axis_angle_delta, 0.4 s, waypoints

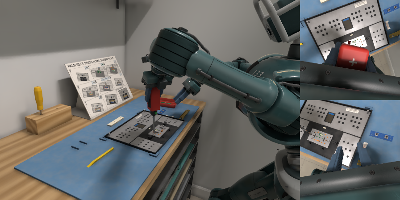R 437 -170 122, 57 32 -76, 49 -87 0, 34. L 481 35 186, 28 -27 -92, -60 -80 5, 42. Base. Camera 165 786 458, 38 -86 -33, -91 -42 5

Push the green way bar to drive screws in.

right position: 0.0 0.0 0.0
left position: 0.0 0.1 -0.2; rotation: 0.01 0.03 1.00 2.0; gripper: 3.2
